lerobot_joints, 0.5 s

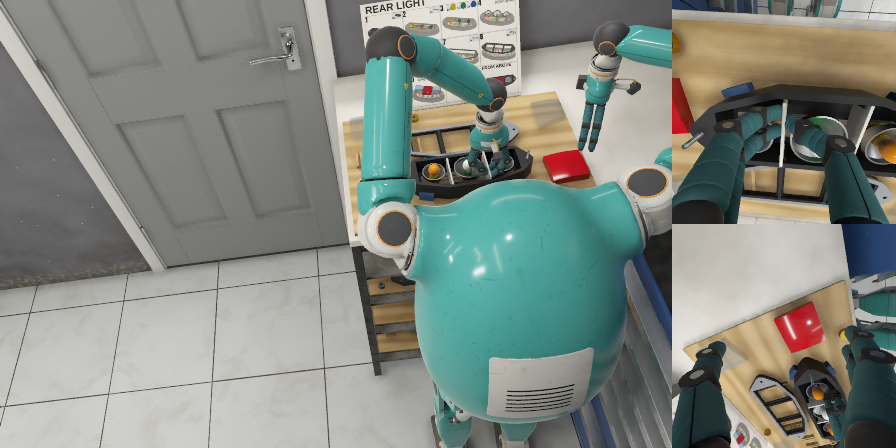R joints 101 85 -77 118 105 -87 -105, 404 -267 1026, 1 1 -100, -95 32 0, 126, tips 0 -75 145, 12 74 147, -12 74 147. L joints 141 27 -122 107 -48 42 167, 366 -33 946, -2 -6 -100, -3 100 -5, 0, tips 0 8 145, 12 -8 146, -12 -8 146. Torso joints 466. Base. Camera -637 251 2099, 61 7 -79, -5 -99 -12
{"right_j1.pos": 101.3, "right_j2.pos": 84.8, "right_j3.pos": -76.7, "right_j4.pos": 118.5, "right_j5.pos": 105.4, "right_j6.pos": -86.9, "right_j7.pos": -105.4, "right_grip.pos": 100, "right_thumb_x.pos": 0.0, "right_thumb_y.pos": -75.0, "right_thumb_z.pos": 145.5, "right_index_x.pos": 11.5, "right_index_y.pos": 74.0, "right_index_z.pos": 147.0, "right_middle_x.pos": -11.5, "right_middle_y.pos": 74.5, "right_middle_z.pos": 146.6, "left_j1.pos": 141.0, "left_j2.pos": 27.2, "left_j3.pos": -122.1, "left_j4.pos": 107.1, "left_j5.pos": -48.3, "left_j6.pos": 41.5, "left_j7.pos": 167.0, "left_grip.pos": 0, "left_thumb_x.pos": 0.0, "left_thumb_y.pos": 7.9, "left_thumb_z.pos": 145.0, "left_index_x.pos": 11.5, "left_index_y.pos": -7.7, "left_index_z.pos": 146.3, "left_middle_x.pos": -11.5, "left_middle_y.pos": -7.8, "left_middle_z.pos": 145.8, "t1.pos": 466.4, "forward.pos": 0.0, "left.pos": 0.0, "turn_left.pos": 0.0}

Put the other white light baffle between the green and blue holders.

{"right_j1.pos": 101.3, "right_j2.pos": 84.8, "right_j3.pos": -76.7, "right_j4.pos": 118.5, "right_j5.pos": 105.4, "right_j6.pos": -86.8, "right_j7.pos": -105.5, "right_grip.pos": 100, "right_thumb_x.pos": 0.0, "right_thumb_y.pos": -75.5, "right_thumb_z.pos": 145.9, "right_index_x.pos": 11.5, "right_index_y.pos": 74.1, "right_index_z.pos": 147.2, "right_middle_x.pos": -11.5, "right_middle_y.pos": 73.6, "right_middle_z.pos": 147.2, "left_j1.pos": 141.0, "left_j2.pos": 27.2, "left_j3.pos": -122.0, "left_j4.pos": 107.1, "left_j5.pos": -48.3, "left_j6.pos": 41.5, "left_j7.pos": 167.0, "left_grip.pos": 8, "left_thumb_x.pos": 0.0, "left_thumb_y.pos": 14.9, "left_thumb_z.pos": 145.4, "left_index_x.pos": 11.5, "left_index_y.pos": -13.5, "left_index_z.pos": 146.5, "left_middle_x.pos": -11.5, "left_middle_y.pos": -14.0, "left_middle_z.pos": 146.0, "t1.pos": 466.4, "forward.pos": 0.0, "left.pos": 0.0, "turn_left.pos": 0.0}
